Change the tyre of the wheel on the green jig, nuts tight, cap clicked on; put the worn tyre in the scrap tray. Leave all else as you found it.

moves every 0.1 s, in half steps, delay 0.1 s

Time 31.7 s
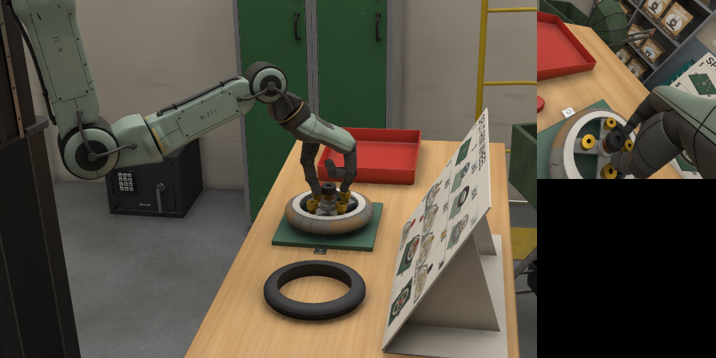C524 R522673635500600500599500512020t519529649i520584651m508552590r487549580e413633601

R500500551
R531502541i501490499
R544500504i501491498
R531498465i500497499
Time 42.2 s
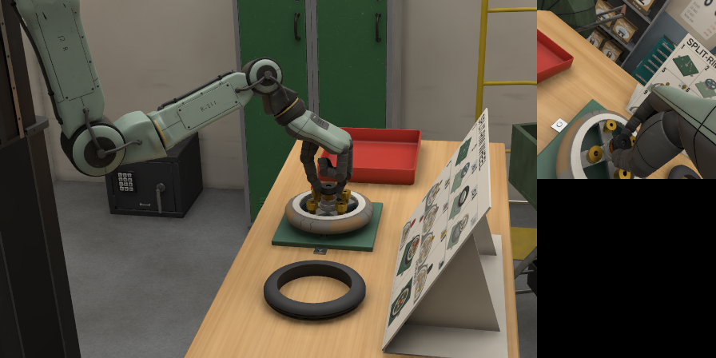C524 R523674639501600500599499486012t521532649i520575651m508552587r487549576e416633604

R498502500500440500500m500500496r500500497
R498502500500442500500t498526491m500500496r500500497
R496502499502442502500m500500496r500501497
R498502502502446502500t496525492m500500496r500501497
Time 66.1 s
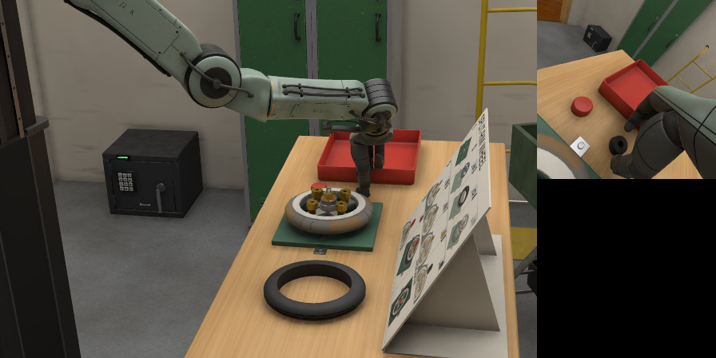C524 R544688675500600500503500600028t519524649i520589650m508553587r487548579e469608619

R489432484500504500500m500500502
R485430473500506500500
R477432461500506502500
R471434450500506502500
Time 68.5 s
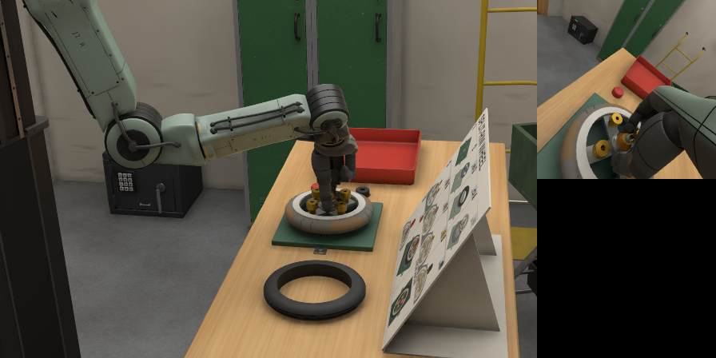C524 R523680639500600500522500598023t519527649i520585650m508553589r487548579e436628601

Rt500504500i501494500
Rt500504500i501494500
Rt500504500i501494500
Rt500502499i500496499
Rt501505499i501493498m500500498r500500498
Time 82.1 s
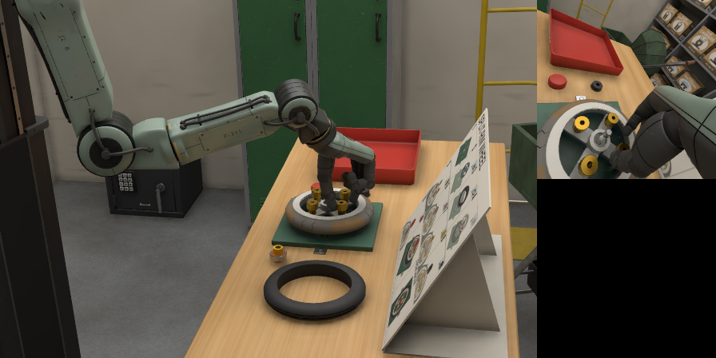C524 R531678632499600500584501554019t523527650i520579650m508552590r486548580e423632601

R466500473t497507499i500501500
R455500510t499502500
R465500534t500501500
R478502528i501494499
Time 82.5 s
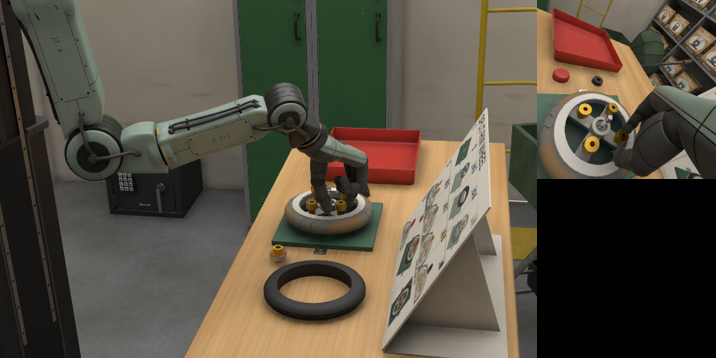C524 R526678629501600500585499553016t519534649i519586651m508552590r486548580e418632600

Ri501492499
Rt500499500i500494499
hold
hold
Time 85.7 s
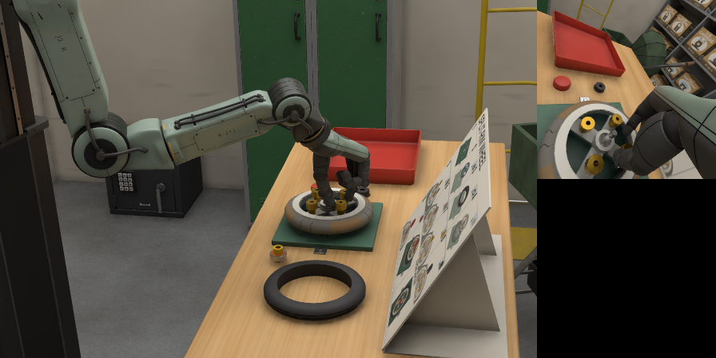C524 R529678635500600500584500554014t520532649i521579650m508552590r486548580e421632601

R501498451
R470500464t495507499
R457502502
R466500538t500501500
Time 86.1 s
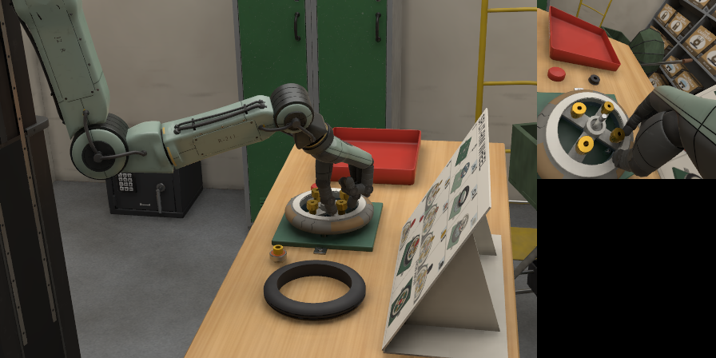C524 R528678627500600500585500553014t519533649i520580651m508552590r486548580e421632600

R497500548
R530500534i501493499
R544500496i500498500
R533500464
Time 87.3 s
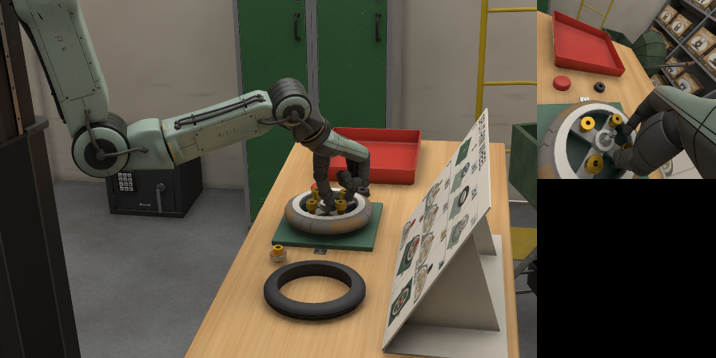C524 R529678634500600500584500554015t520532649i520579650m508552590r486548580e421632601

R501498453
R470498466t495507499
R457502502t499503500
R467500536t500501500
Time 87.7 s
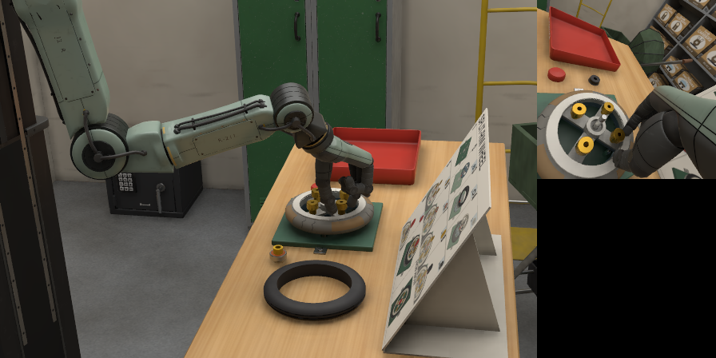C524 R529678627500600500584500554014t519532649i520579650m508552590r486548580e421632600

R497502546
R530502534i501494499
R543500498
R533500464
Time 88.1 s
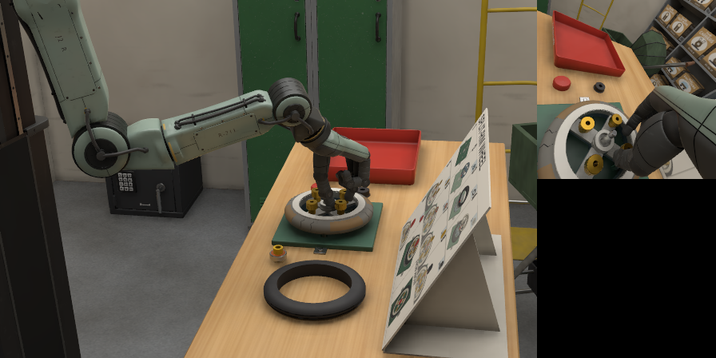C524 R529678634500600500584500554015t520532649i520579650m508552590r486548580e421632601

R503498454i499500500
R472498466t495507499
R457500502
R463500534t500501500
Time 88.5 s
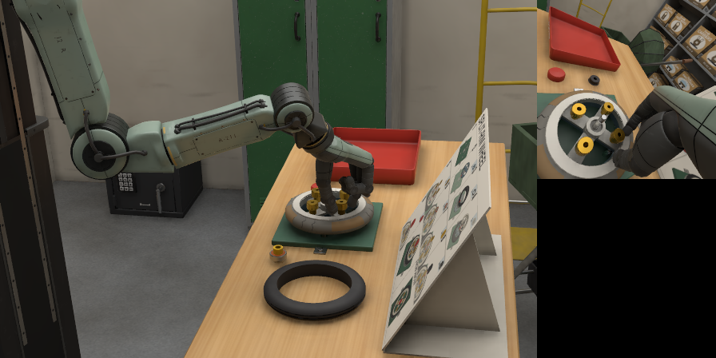C524 R528678627500600500585500553014t519533649i520580650m508552590r486548580e421632600

R486502540t501499500i501496499
R510502524i501493499
R520502500
R520504481500504500500i500499500
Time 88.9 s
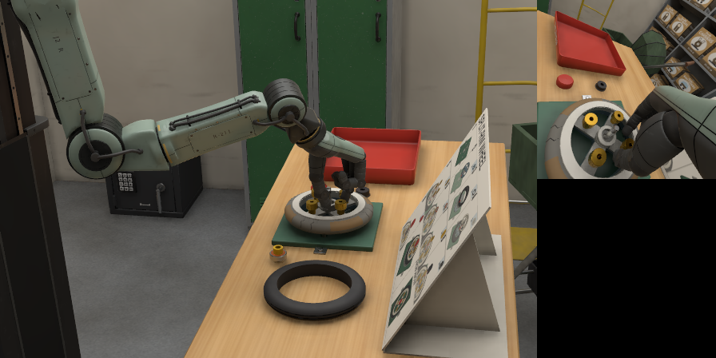C524 R526678633500600500584500554013t519533649i521579650m508552590r486548580e419632600

R511502484500524500500
R503500494500544500500i500501500
R498500502500554500500
R498498502500558498500
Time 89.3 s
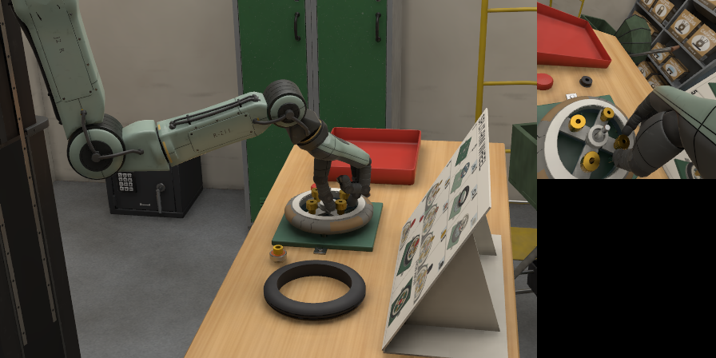C524 R529678630500600500594500533014t519533649i521579650m508552590r486548580e418632601

R498500500498558500500
R502500500498552500500
R502500500500532498500
hold
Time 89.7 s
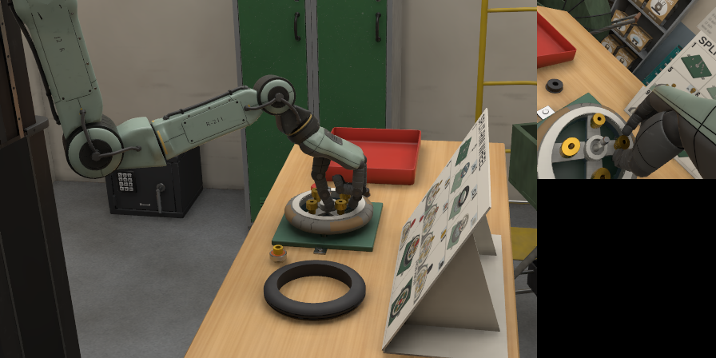C524 R529678631500600500600500494014t519533649i521579650m508552590r486548580e416633602

hold
hold
Rt500503500i500497500
Rt500505500i500495500
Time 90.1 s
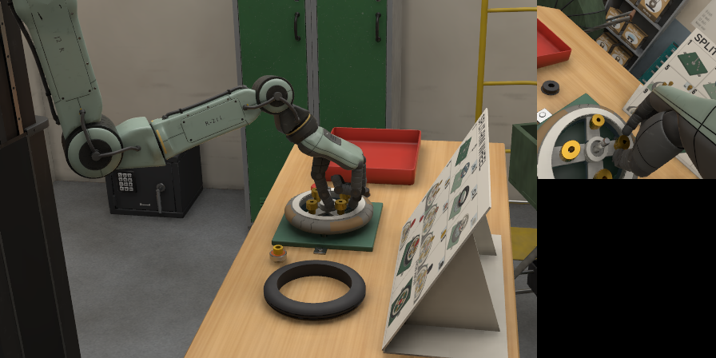C524 R528678630501600500600499492014t519533649i521579650m508552590r486548580e416633602

hold
Rt500505500i500495500
Rt500499500i500495500
Rt500501500i500499500
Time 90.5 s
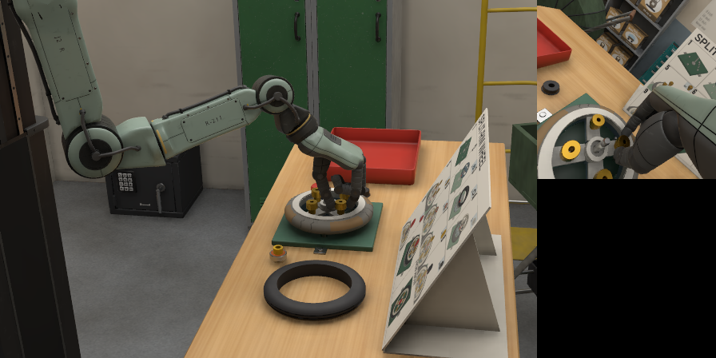C524 R528678631501600500600499492008t519537649i521574650m508552590r486548580e416633602

Rt501507498i501494498m500500499r500500499
R500500500t501514496i502490496m500499496r500500496
Rt501517495i502486495
Rm500500496r500500496
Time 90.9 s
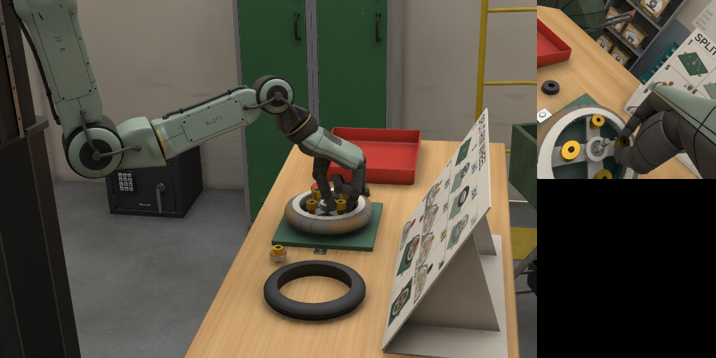C524 R528678631501600500600499492006t520537649i521573650m508552588r486548578e416633602

R500498500500488500500m500500496r500500497
R500498500500464502500m500500496r500500497
R500498500500448500500m500500496r500501497
R500498500500444500500m500500496r500501497
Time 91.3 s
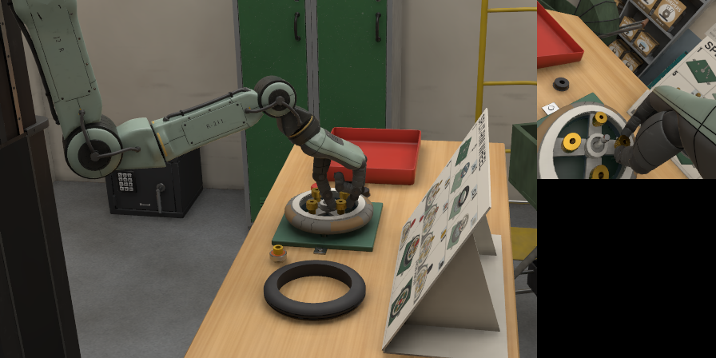C524 R528679631500600500600500504005t519538648i521573650m508552583r486548574e416633602

R500498500500444500500
R500500500500444500500t502515496m500500496r500501497
R500500500500442500500
R500498500500438500500
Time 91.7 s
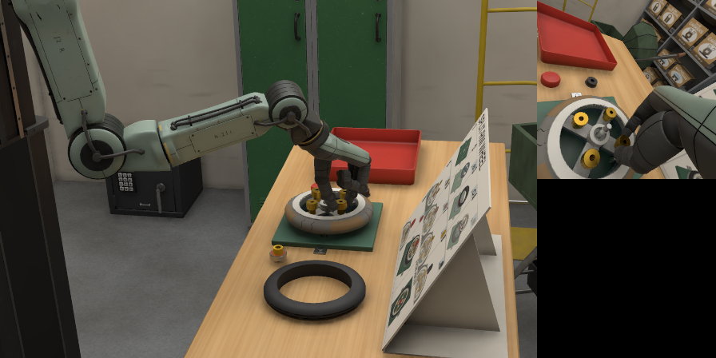C524 R528679631500600500586500550005t519538648i521573650m508552578r486550570e419632601

R500500498500434500500m500501498r500501498
R500500498502430502500
R500498500500428502500
R500498500500426502500
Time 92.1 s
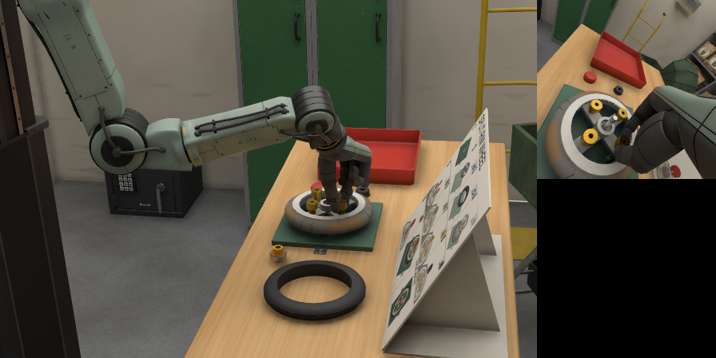C524 R528678631500600500551500586006t520538649i521573650m508553576r486551568e430630599

R500500498500424502500
R500500498500424502500
R498496500500444502500
R498490500500476502500
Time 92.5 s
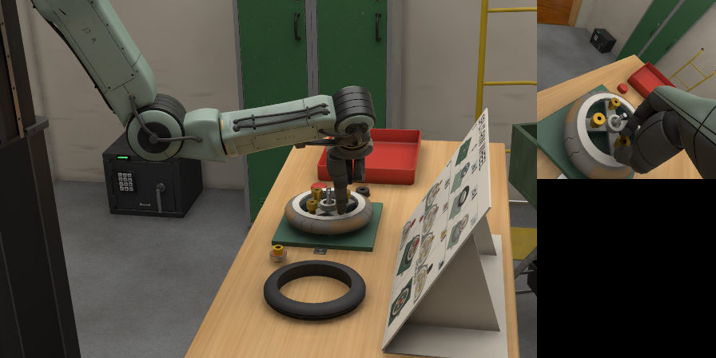C524 R529678631501600500498500600006t520538649i521573650m508553576r486551568e446624599

R498490502
R498494502500500500500
R498498500
hold
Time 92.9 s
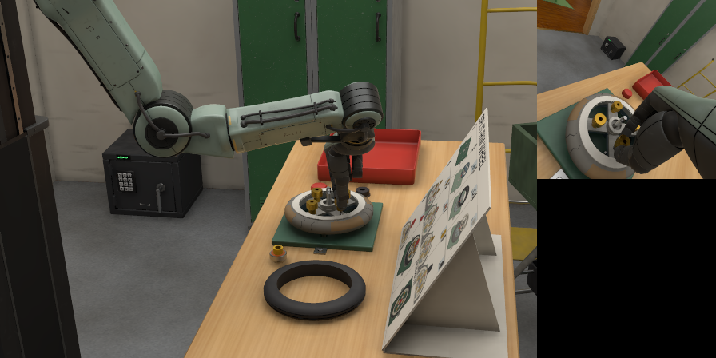C524 R528677631500600500492500600006t520538649i521573650m508553576r486551568e450623599

hold
R500486500
R500464500
R501446496500508500500
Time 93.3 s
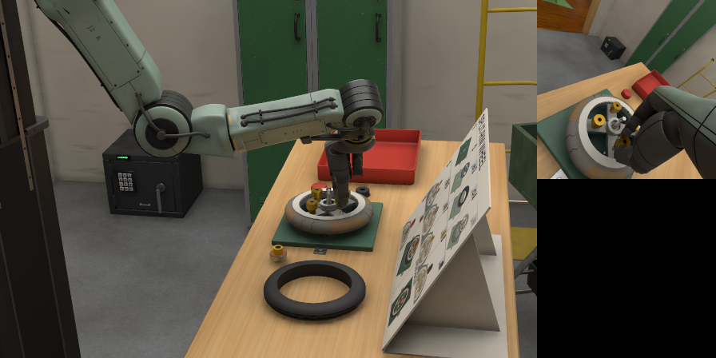C524 R528675631500600500493500600006t520538649i521573650m508553576r486551568e450623599

R500438490500522500500
R499454475500540502500
R500478459500554502500
R500502447500560500500
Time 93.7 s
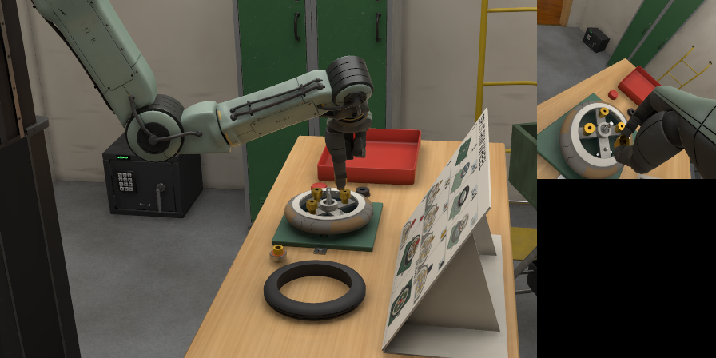C524 R528664627500600500515500599006t520538649i521573650m508553576r486551568e446624598

R501518441500562500500
R501532441500562500500
R501542441498562500500
R501554443498562500500
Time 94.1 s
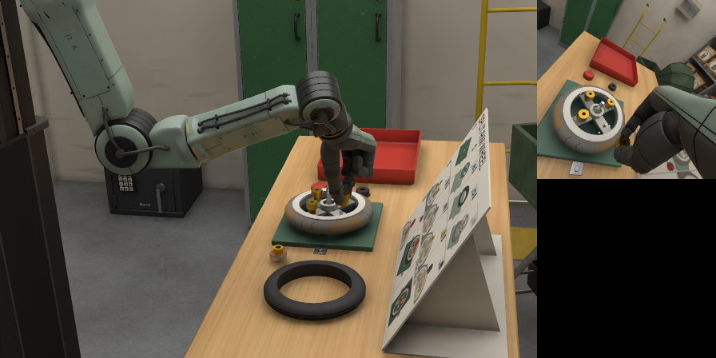C524 R529668614499600501558500581006t520538649i521573650m508553576r486551568e434629596

R500564445498562498500
R501572453498556498500
R500574467498548500500
R499562482498532500500
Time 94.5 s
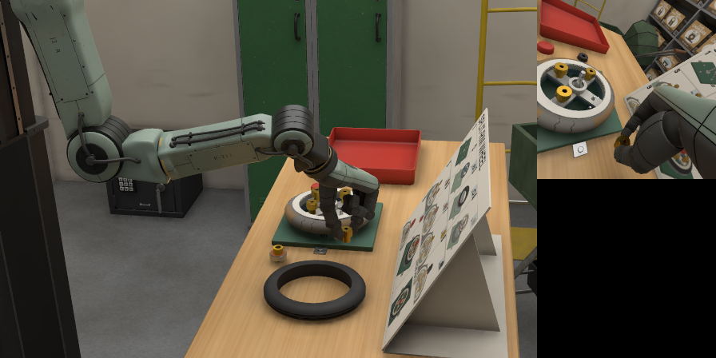C524 R529682603500600501587500549006t520538649i521573650m508553576r486551568e421632596

R499540494
R500520500
R500508502498500500500
hold
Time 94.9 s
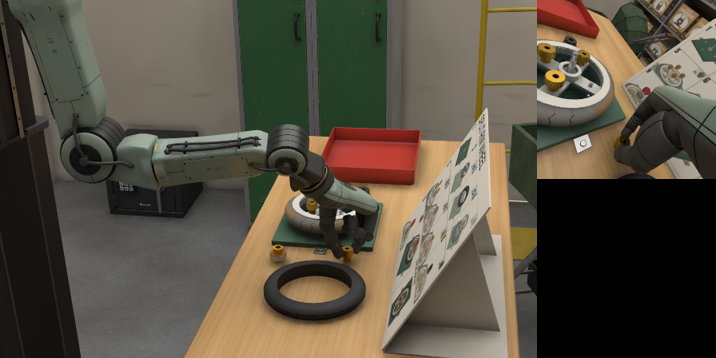C524 R529690602500600500592500540006t520538649i521573650m508553576r486551568e418632597

hold
Rt501510497i502490497m500501500
Rt500503499i500497499m500501500
Rt500499500i500501500m500499500
Rm500499500
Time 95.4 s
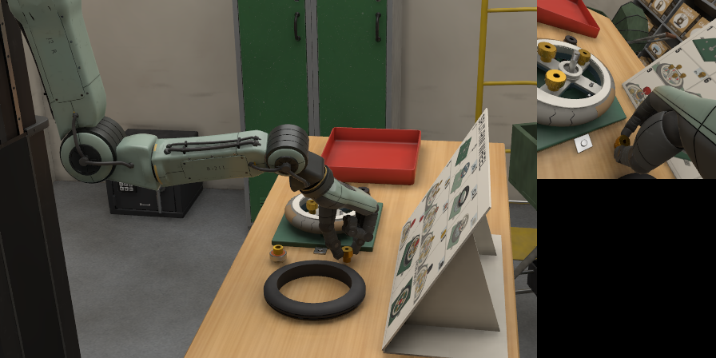C524 R529690602500600500592500540007t519538649i521573650m508554576r486551568e418632597

Rt500499500i500501500
hold
Rt500497500i499503500
Rt500494500i499506500m500499503r500499504
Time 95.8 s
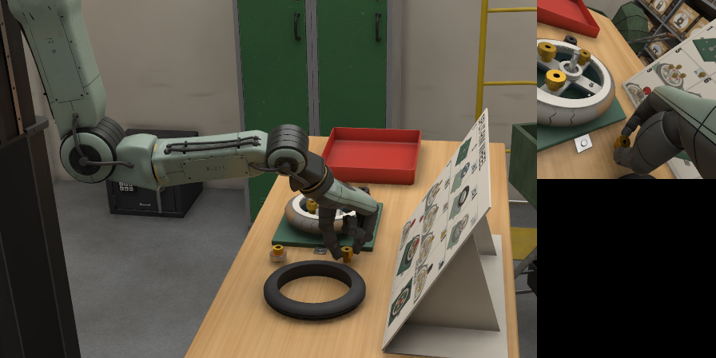C524 R529690602500600500592500540009t519536649i521575650m508553576r486551568e418632597

Rt500495500m500499508r500498507
Rt500497500m500500507r500497508
Rm500500504r500499507
Rm500500503r500500505
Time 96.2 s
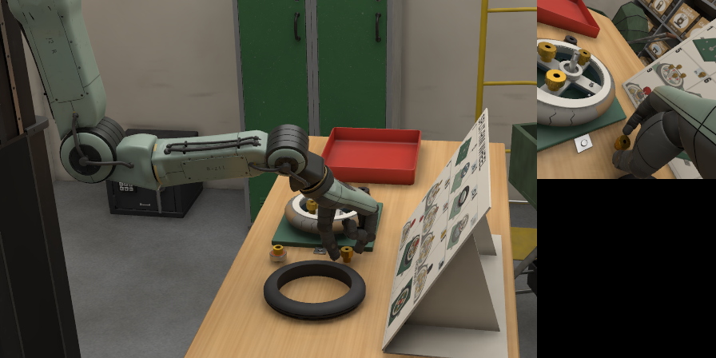C524 R529690602500600500592500540017t519531649i520581650m508552583r486548575e418632597

R500494498m500500503
R500472498r500500502
R499448504m500500503
R494432523500498500500m500500503
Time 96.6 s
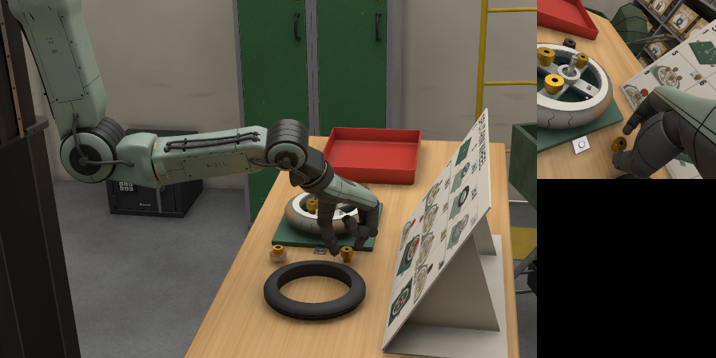C524 R529686602500600500592500540017t519531649i520582650m508552585r486549579e418632597

R487426546500494500500
R482430570500492500500m500501502
R479440586500492500500m500501502
R478450594500492500500
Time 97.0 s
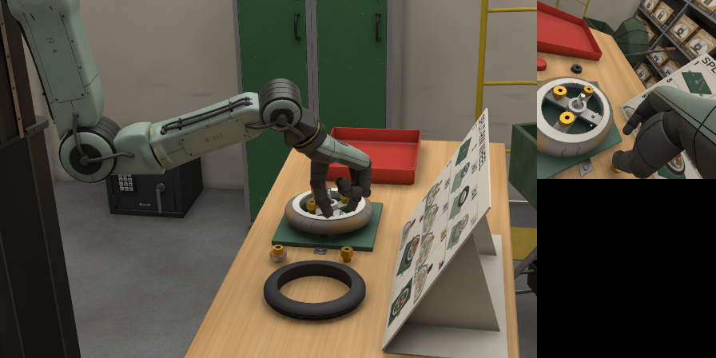C524 R526670614501600500590500544017t519531649i520582650m508552588r486549580e417633598

R475458599502492502500
R474468601502490502500
R477482599502490500500
R478514592502490500500
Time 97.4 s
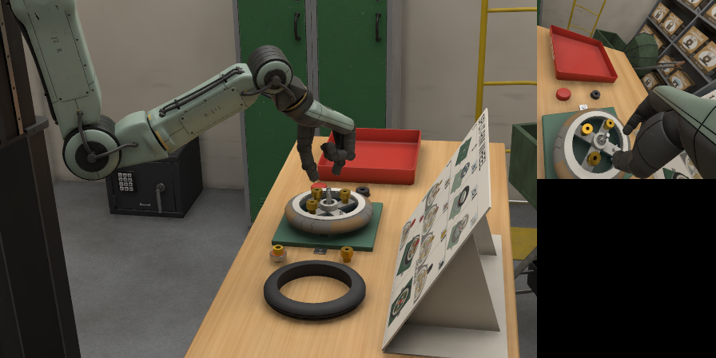C524 R520662635500600499587500549017t519531649i520582650m508552590r486549580e417633600

R482546572502492500500
R490566539
R498570512502498500500
R500556498
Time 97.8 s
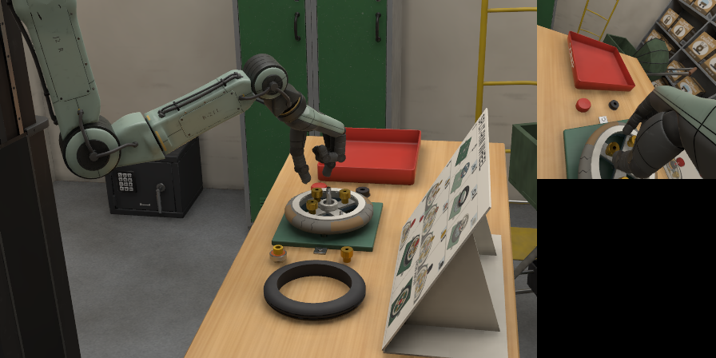C524 R517670648500600499585500553017t519531649i520582650m508552590r486549580e415633602

R501536496
R500518498
hold
hold
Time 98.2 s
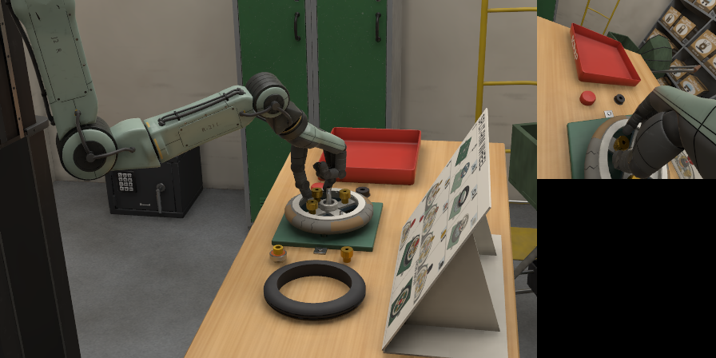C524 R517679648500600500584500554017t519531649i520581650m508552590r486549580e414633601

R501500496
R507500487t500501500i500499500
R510498478t501506499i501495499m500500499r500500499
R498498477t500501500i500499500m499500500r501500500
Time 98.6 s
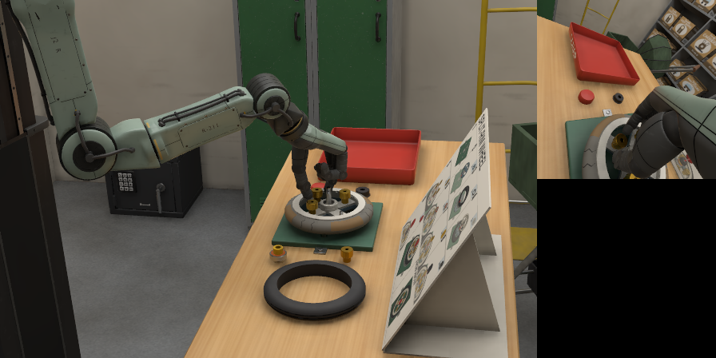C524 R518679646500600500584500554017t519531649i520581650m508552590r486549580e414633601

R482500486t500503500i500497500
R471500513t501507499i501493499m500500498r500500498
R472500539t500501500i500498500m500500501r499500500
R497502546t500498500i501497499m500500501
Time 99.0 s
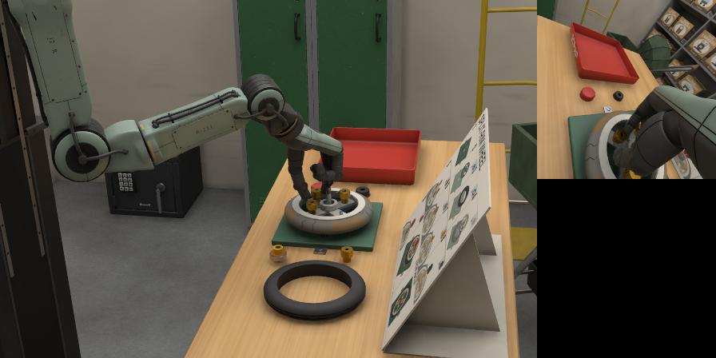C524 R515678646500600500585499553012t520537648i520583651m508552588r487549578e411633600

R526502534i500496499r500500502
R541498498i500499500
R533498464
R503498454500500498500t497502500i500501500
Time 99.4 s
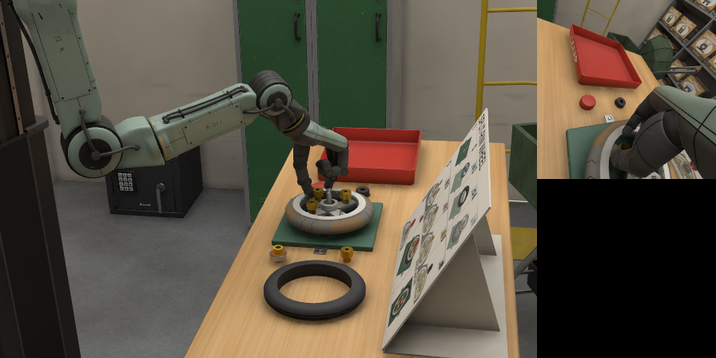C524 R520679650499600500584501554017t524529649i520579650m508552590r486549580e416633602

R472498466t496505499
R457500502
R465500536
R497502546i500496499
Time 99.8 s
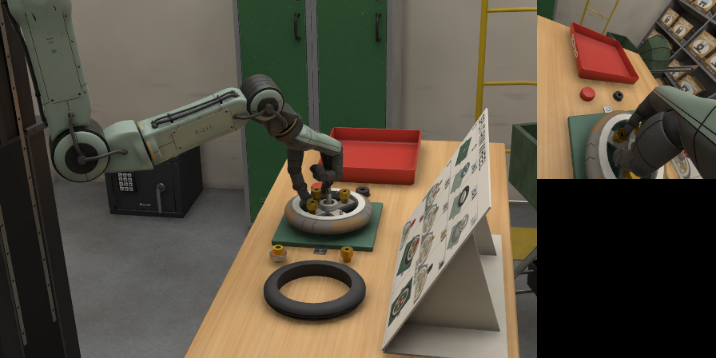C524 R515678646501600500585499553016t519533648i519585651m508552590r487549580e411633600

R532502535i501493499
R545498498i500497500
R533500464i500499500
R501498451t497503500
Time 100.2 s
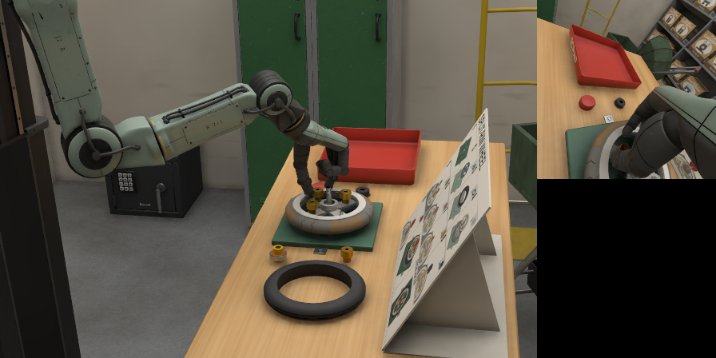C524 R520679650500600500584500554018t524529649i520579650m508552590r487549580e416633602

R470498466t496506499
R456500504
R467500536t500501500
R497502546t500499500
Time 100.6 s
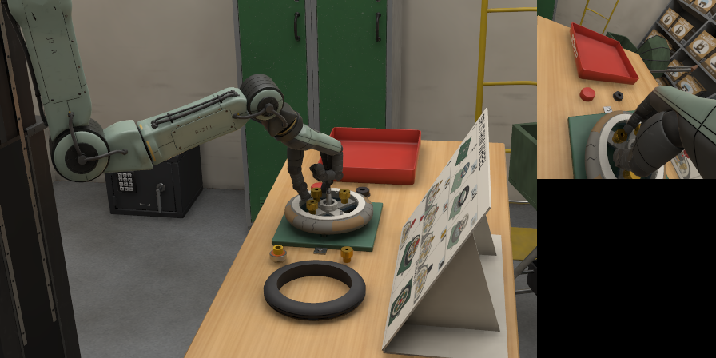C524 R515678646501600500585499553016t519534648i520584651m508552590r487549580e411633600

R530502534i501494499
R544500496i500498500
R533500464
R501498453t497503500
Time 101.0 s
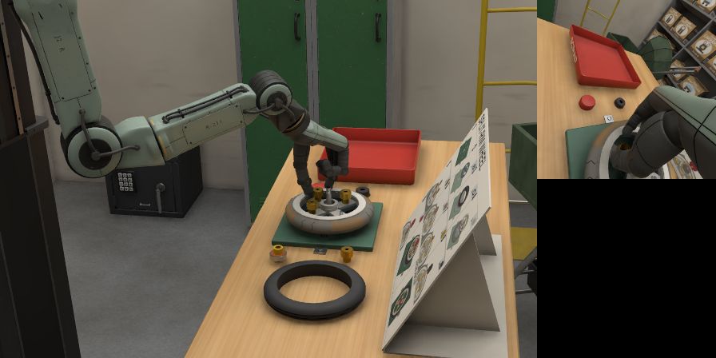C524 R520679650500600500584500554018t523529649i520579650m508552590r487549580e416633602

R470498466t496506499
R457500502t499503500
R467500536t500501500
R499502547t501500500
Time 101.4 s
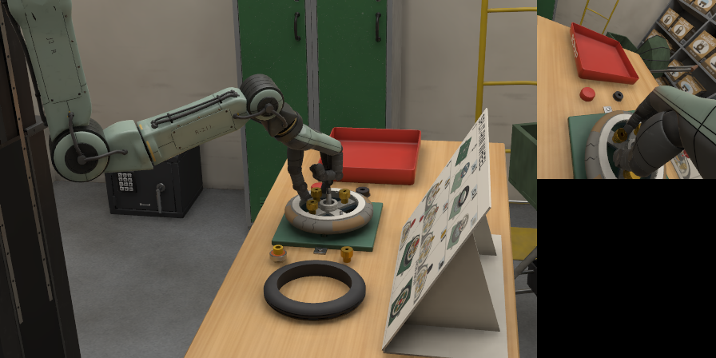C524 R515678646501600500585499553016t519534649i519585651m508552590r487549580e411633600

R530502534i501494499
R543498498
R533500464
R501498451t496502500i499500500
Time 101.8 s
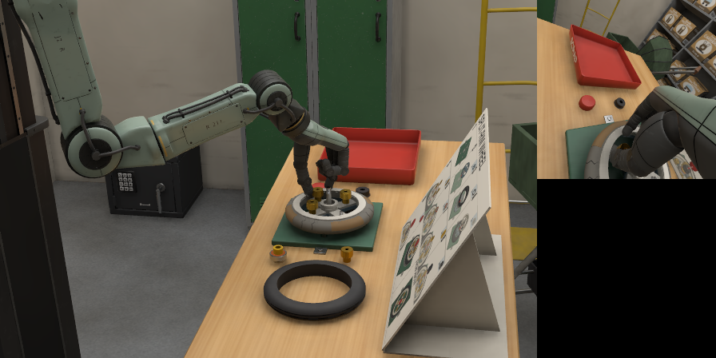C524 R520679650500600500584500554018t525529649i521579650m508552590r487549580e416633602

R470498466t494506499i500501500
R457500502t498503499
R467500536t500501500
R499502547i501496499
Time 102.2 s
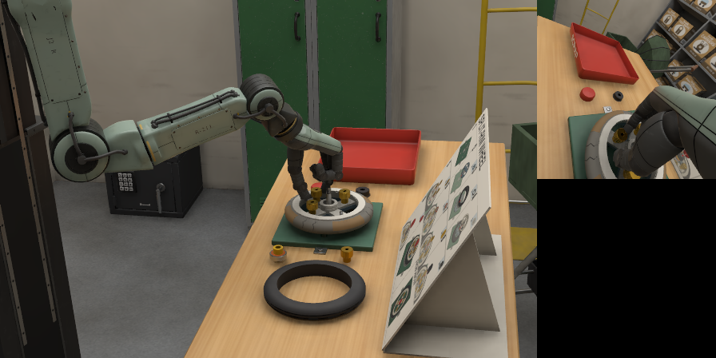C524 R515678646501600500585499553016t519534648i520585651m508552590r487549580e411633600

R530502534t501499500i501493499
R544500496i500498500
R533500464
R501498453
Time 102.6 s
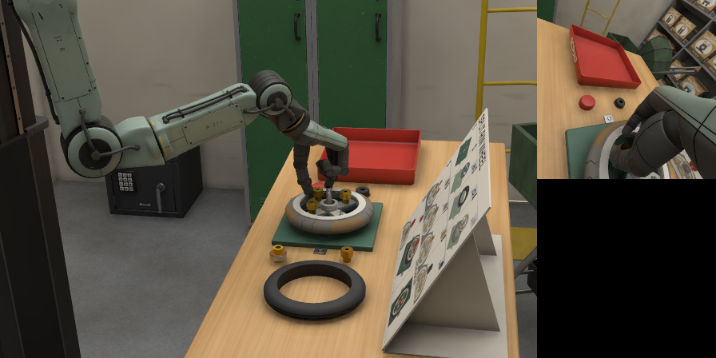C524 R520679650500600500584500554018t524529649i521579650m508552590r487549580e416633602

R470498466t495506499
R457500502t498503500
R467500536t500501500
R499502547
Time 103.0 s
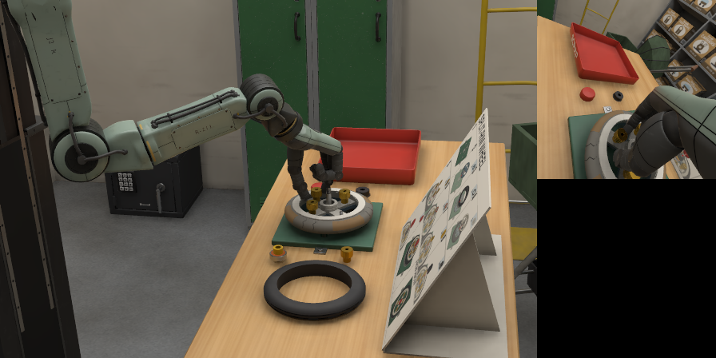C524 R515678646501600500585499553016t519534649i519585651m508552590r487549580e411633600

R530502534i501493499
R544498496i500498499
R533498464
R501498453
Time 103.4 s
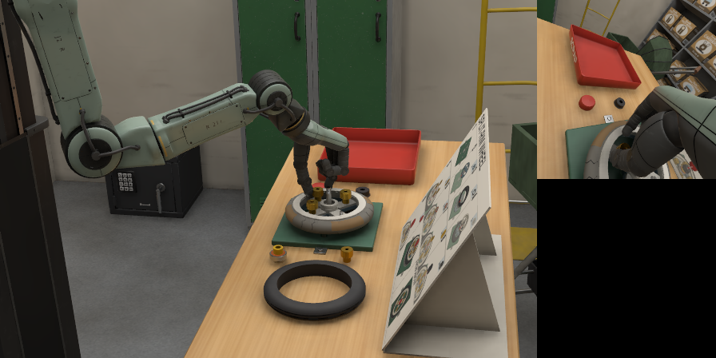C524 R520678650500600500584500554017t524529649i521578650m508552590r487549580e416633602

R470498466t495506499
R457500502t498502500
R467500536t500501500
R497502546t501500500i501496500
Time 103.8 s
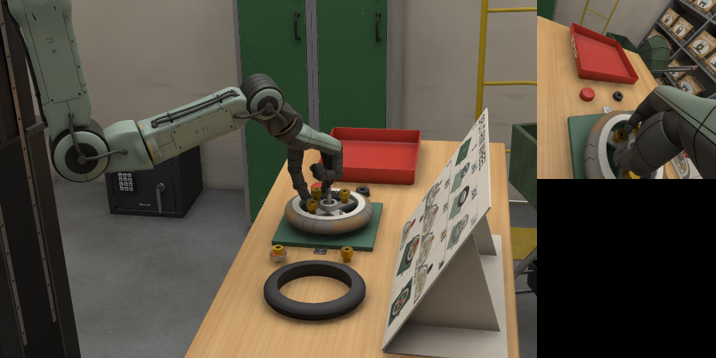C524 R515678646501600500585499553016t519533649i520585650m508553590r487549580e411633600

R530502534i501494500
R545500498i500498500
R533500464
R501498451t496502500
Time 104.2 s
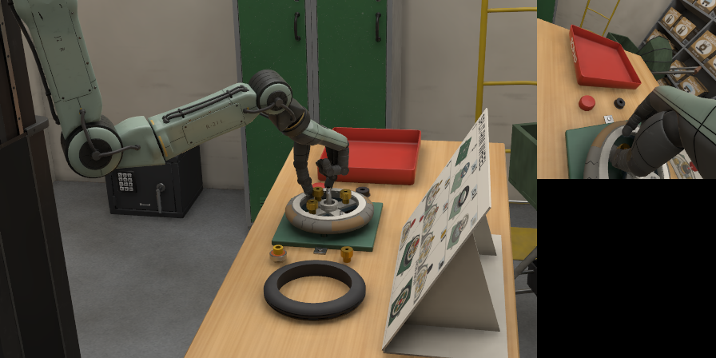C524 R520678650500600500584500554018t525529649i521579650m508552590r487549580e416633602

R470498466t494506499i500501500
R457500502t498502499
R467500536
R499502547t501500500i501496499
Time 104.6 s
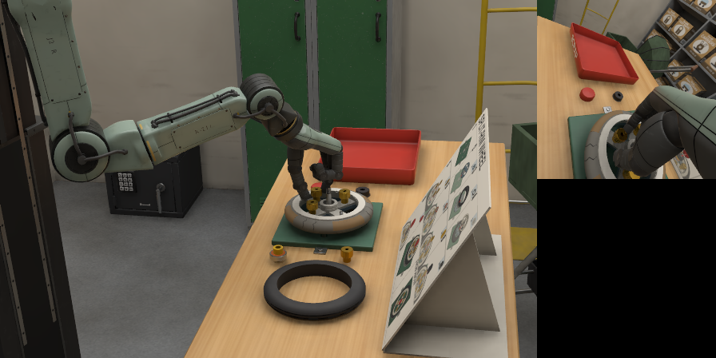C524 R515678646501600500585499553016t519534648i520585651m508552590r487549580e411633600

R530502534i501493499
R543500498i500498500
R533500464
R501498451
